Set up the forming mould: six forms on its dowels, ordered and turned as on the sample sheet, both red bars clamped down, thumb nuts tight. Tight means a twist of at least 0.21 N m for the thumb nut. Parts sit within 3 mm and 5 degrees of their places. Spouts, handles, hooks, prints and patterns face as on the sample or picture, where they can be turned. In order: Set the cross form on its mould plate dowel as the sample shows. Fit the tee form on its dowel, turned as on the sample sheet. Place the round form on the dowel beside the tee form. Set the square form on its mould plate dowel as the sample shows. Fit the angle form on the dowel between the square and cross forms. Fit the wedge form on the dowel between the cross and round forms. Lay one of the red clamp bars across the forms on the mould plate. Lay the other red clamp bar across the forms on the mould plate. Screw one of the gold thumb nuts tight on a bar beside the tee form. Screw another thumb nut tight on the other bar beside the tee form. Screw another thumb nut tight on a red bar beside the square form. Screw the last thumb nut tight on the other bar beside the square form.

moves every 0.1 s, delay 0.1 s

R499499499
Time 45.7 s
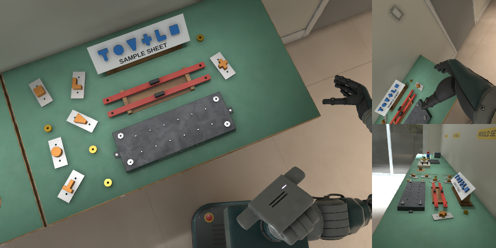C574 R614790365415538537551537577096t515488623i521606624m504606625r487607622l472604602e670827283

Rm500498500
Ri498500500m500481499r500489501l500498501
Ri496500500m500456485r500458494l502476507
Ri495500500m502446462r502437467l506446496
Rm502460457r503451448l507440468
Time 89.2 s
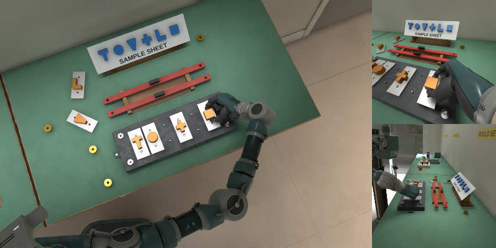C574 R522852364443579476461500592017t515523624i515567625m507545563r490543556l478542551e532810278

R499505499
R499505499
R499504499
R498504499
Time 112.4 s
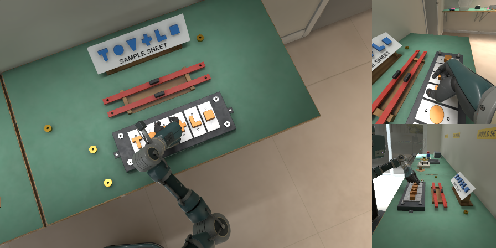C574 R480843360477579557593500538027t515517624i515575626m507543566r490540558l478541553e517833266

R487504555t500494500m500500506r500501505e467490532
R489513545m500501504e471492524
R493519527m500501503r500500502l500500502
R496520512r500500502
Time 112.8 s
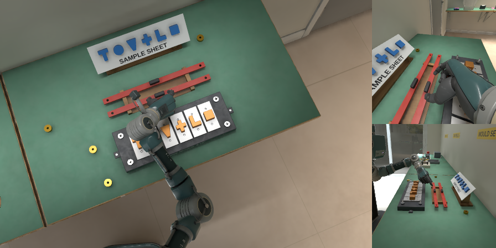C574 R475846381477579556592500538040t515509624i515584626m507543573r490541564l479539558e505830276

R499514502
Rr500500502
Rr500499501
hold
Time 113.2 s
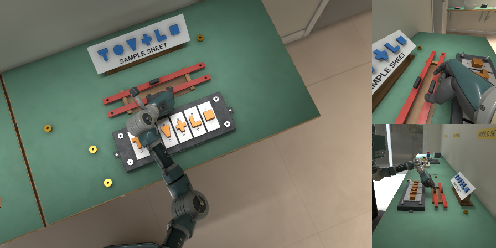C574 R474850383477579557592500538040t515509624i515584626m507544574r490540566l478539559e504831276

R500500499t500503500i500499500
R500503500t500505500i500496500
R500508501
R499512500t500504500i500496500
R499514499t500504500i500495500
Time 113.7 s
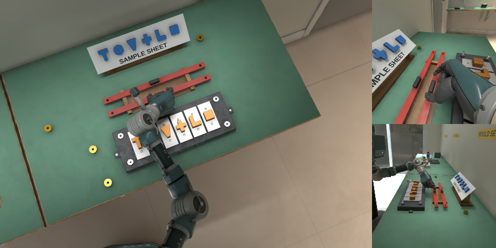C574 R475852383477579557592500538035t515513624i515581626m507544574r490540566l478539559e504832276

R499512499i500495500
R499509499t500504500i500494500
R499504499t500504500i500494500
R499502499t500504500i500493500
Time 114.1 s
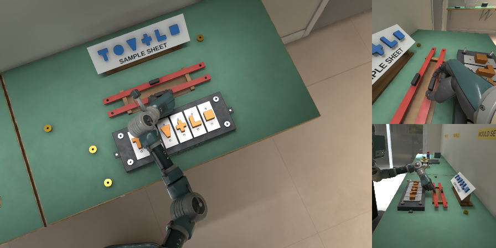C574 R474858383477579557592500538026t515517624i515574626m507544574r490540566l478539559e503833275

Rt500504500i500498499
Rt500501500i500497499
Rt500507499i501491498m500500499r500500499
Rt501513498i502484497m500500497r500500497l501500497
Rt501518496i502481495
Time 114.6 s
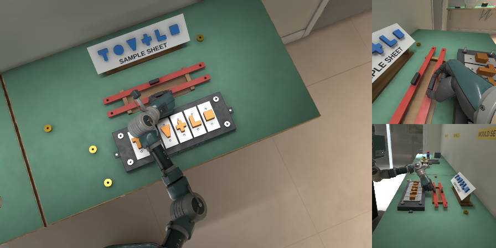C574 R474858383477579557592500538022t515520624i515571625m507544574r490540565l478539559e503833275

Rm500500497r500500497
R499497499t501519496m500500497r500500497l501501498
R500489498t501518496m500500497r500500497l501501498
R501478495m500500497r500500497l500500498
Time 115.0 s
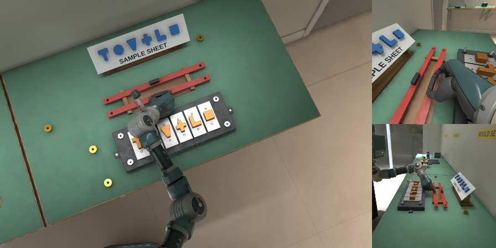C574 R474858383477579557592500538022t515520624i515569625m507544569r490540561l479540556e503833275

R505466485m500500497r500500497l500500498e515492498
R509461473e524493493
R514465461m500500497r500501498l500501498e530497485
R516475456e531501478
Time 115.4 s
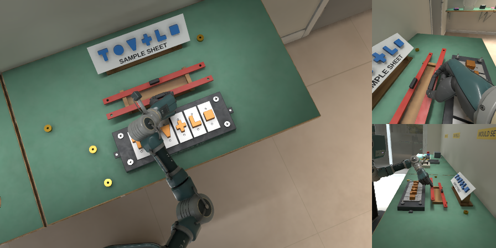C574 R477845376477579557592499538022t515520624i515569625m507544566r490540558l479540553e508831274

R515490458e528504475
R512504466m500501498r499501499l500501499e523505476
R507513479
R503515491
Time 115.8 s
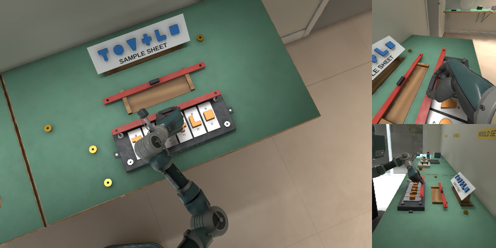C574 R484843361477579557592500538022t515520624i515569625m507545563r490541557l478542551e521833263

R500510497r500501499
hold
R499499499
hold
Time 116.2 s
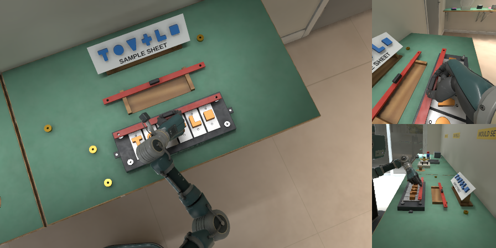C574 R484846360477579557592500538022t515520624i515569625m507545563r490542556l478542551e521834261

hold
R500500500
R500502501
R500503501500499500500
R499504500
R500504499
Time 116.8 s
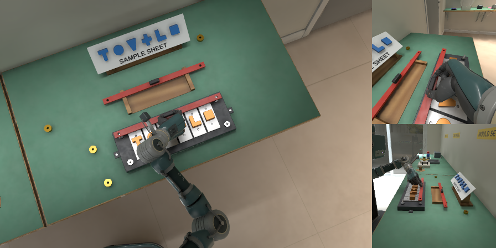C574 R484847361476579557592500539022t515520624i515569625m507545563r490542556l478542551e521834261

R499504499
R499505499
R499505499
R499505498
